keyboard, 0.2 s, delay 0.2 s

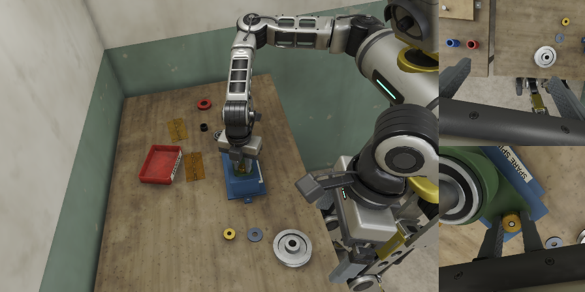R -35 757 648, -1 100 3, 92 2 -39, 24. L 103 480 258, -28 96 1, 4 0 100, 110. Base. Camera 1648, -10 71 70, 99 14 0

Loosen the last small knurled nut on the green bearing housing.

R> x24
